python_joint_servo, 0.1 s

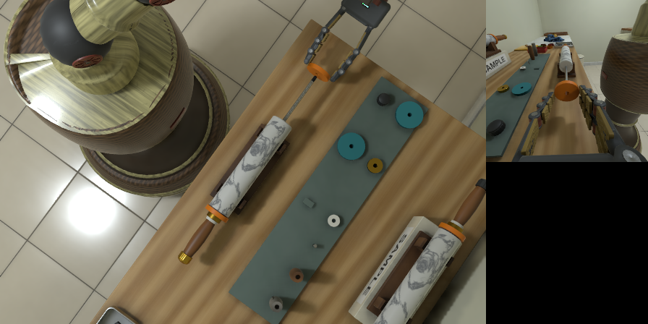R joints -53 48 26 72 -32 96 -19, 422 274 64, -3 -93 -38, -100 3 0, 54. Torso joints 239. Base. Camera 467 -99 1352, -6 7 -100, 83 56 -1
arm.servo_j([-0.925, 0.834, 0.456, 1.256, -0.566, 1.679, -0.324])
arm.gripper.move(0.054)
torso.move(0.239)
base.move(0.000, 0.000, 0.000)

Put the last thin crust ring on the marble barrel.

arm.servo_j([-0.919, 0.827, 0.464, 1.268, -0.570, 1.666, -0.318])
arm.gripper.move(0.047)
